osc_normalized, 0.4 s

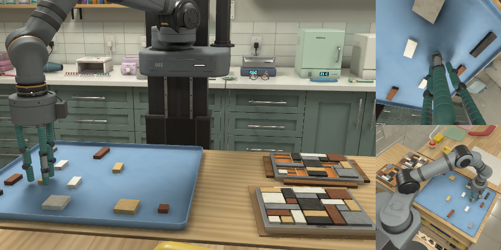R 562 -234 26, 0 -1 -100, 96 -28 1, 39. Base. Camera 1324 215 406, -95 -12 -30, -12 99 0

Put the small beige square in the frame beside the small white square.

[-0.005, -0.001, -0.005, 0.000, 0.000, 0.000, 1.00, 0.000, 0.000, 0.000]
